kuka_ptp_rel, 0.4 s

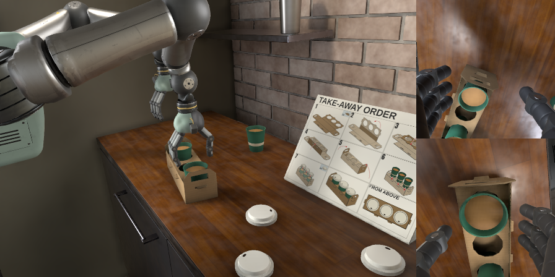R joints 108 18 -118 99 -66 13 8, 522 -77 1034, 1 -1 -100, -95 30 -1, 89, tips 0 -55 145, 23 52 147, 0 52 147, -23 52 147. L joints 114 27 -120 84 -73 22 -35, 606 202 1102, 1 0 -100, 100 0 1, 90, tips 0 55 145, 23 -53 147, 0 -53 147, -23 -53 147. Torso joints 842. Base. Camera 47 -909 1452, 51 78 -36, 82 -57 -8

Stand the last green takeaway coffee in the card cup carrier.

R: PTP_REL {A1 2.91, A2 0.77, A3 2.00, A4 0.84, A5 -2.50, A6 2.82, A7 0.00}
R: GRIP(90.1)
L: PTP_REL {A1 -0.03, A2 -0.06, A3 -0.03, A4 -0.12, A5 0.01, A6 0.05, A7 -0.07}
